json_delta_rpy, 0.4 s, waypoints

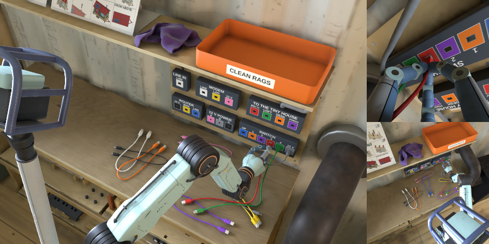R 693 -220 141, 99 -10 -2, 6 48 87, 3, tips 0 -9 147, 8 4 146, -9 6 147. Base. Camera -358 -457 1298, 61 37 -70, 52 -86 0

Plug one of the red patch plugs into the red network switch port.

{"arm": {"position": {"x": 18.0, "y": -0.1, "z": -0.5}, "rotation": {"roll": 0.0, "pitch": 0.1, "yaw": -0.1}, "grip": 0.01, "thumb": {"thumb_x": 0.0, "thumb_y": 14.5, "thumb_z": -7.5}, "index": {"index_x": -16.6, "index_y": -9.6, "index_z": -10.6}, "middle": {"middle_x": 17.4, "middle_y": -10.5, "middle_z": -12.1}}, "base": {"forward": -0.1, "left": 0.0, "turn_left": 0.0}}
